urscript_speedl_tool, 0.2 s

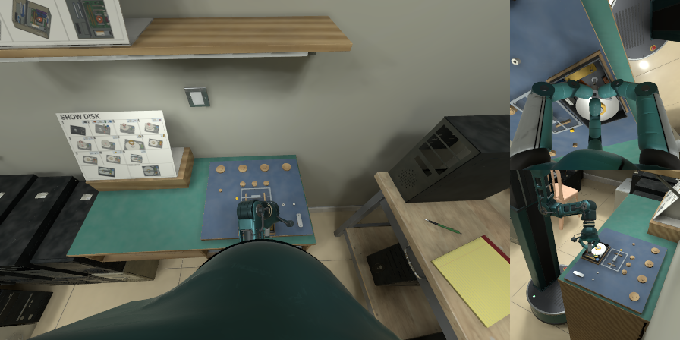R 41 753 266, -1 100 1, -82 0 -57, 11, tips 0 -13 136, 12 7 136, -13 7 137. Base. Head 7 54. Camera 1673, 0 81 59, 100 0 0

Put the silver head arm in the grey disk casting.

speedl(in_tool([0.009, -0.004, -0.001, 0.00, 0.05, 0.00]), a=5)
rq_move(255)
set_thumb([0.000, 0.000, 0.000])
set_index([0.000, 0.000, 0.000])
set_middle([0.000, 0.000, 0.000])
set_base([0.000, 0.000, 0.00])
set_head([0.00, 0.00])
